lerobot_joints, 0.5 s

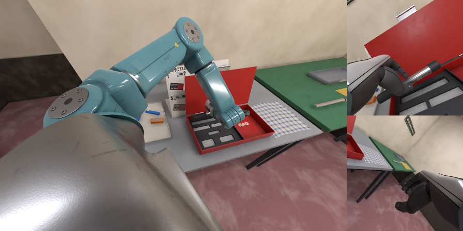R joints 57 62 -64 121 -159 57 -116, 540 -251 175, 34 3 -94, 94 9 34, 37, tips 15 21 124, 21 73 125, 4 73 125. L joints 109 29 -138 108 -123 93 -11, 501 312 123, 29 19 -94, -19 -95 -25, 9, tips 15 -30 124, 15 -64 125, 7 -45 62. Torso joints 328. Base. Head 57 49. Camera 103 66 581, 36 55 -75, 84 -54 0
{"right_j1.pos": 56.6, "right_j2.pos": 61.9, "right_j3.pos": -64.4, "right_j4.pos": 120.6, "right_j5.pos": -159.5, "right_j6.pos": 56.6, "right_j7.pos": -115.6, "right_grip.pos": 38, "right_thumb_x.pos": 15.3, "right_thumb_y.pos": 20.8, "right_thumb_z.pos": 123.9, "right_index_x.pos": 21.0, "right_index_y.pos": 72.9, "right_index_z.pos": 125.1, "right_middle_x.pos": 4.2, "right_middle_y.pos": 72.5, "right_middle_z.pos": 125.1, "left_j1.pos": 108.8, "left_j2.pos": 28.7, "left_j3.pos": -137.8, "left_j4.pos": 108.0, "left_j5.pos": -123.0, "left_j6.pos": 92.6, "left_j7.pos": -11.0, "left_grip.pos": 10, "left_thumb_x.pos": 15.2, "left_thumb_y.pos": -30.0, "left_thumb_z.pos": 123.8, "left_index_x.pos": 15.1, "left_index_y.pos": -63.7, "left_index_z.pos": 125.2, "left_middle_x.pos": 6.9, "left_middle_y.pos": -45.3, "left_middle_z.pos": 62.4, "t1.pos": 328.0, "forward.pos": 0.0, "left.pos": 0.0, "turn_left.pos": 0.0, "pan.pos": 57.0, "tilt.pos": 48.9}

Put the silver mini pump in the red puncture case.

{"right_j1.pos": 56.6, "right_j2.pos": 61.8, "right_j3.pos": -64.4, "right_j4.pos": 120.6, "right_j5.pos": -159.5, "right_j6.pos": 56.6, "right_j7.pos": -115.6, "right_grip.pos": 39, "right_thumb_x.pos": 15.4, "right_thumb_y.pos": 20.6, "right_thumb_z.pos": 123.9, "right_index_x.pos": 21.0, "right_index_y.pos": 73.1, "right_index_z.pos": 125.1, "right_middle_x.pos": 4.2, "right_middle_y.pos": 72.7, "right_middle_z.pos": 125.1, "left_j1.pos": 94.6, "left_j2.pos": 34.6, "left_j3.pos": -130.7, "left_j4.pos": 100.3, "left_j5.pos": -140.5, "left_j6.pos": 89.3, "left_j7.pos": -19.2, "left_grip.pos": 0, "left_thumb_x.pos": 16.6, "left_thumb_y.pos": -49.5, "left_thumb_z.pos": 117.4, "left_index_x.pos": 18.3, "left_index_y.pos": -44.1, "left_index_z.pos": 118.4, "left_middle_x.pos": 6.9, "left_middle_y.pos": -45.3, "left_middle_z.pos": 62.4, "t1.pos": 328.0, "forward.pos": 0.1, "left.pos": -0.3, "turn_left.pos": 0.0, "pan.pos": 56.9, "tilt.pos": 48.9}
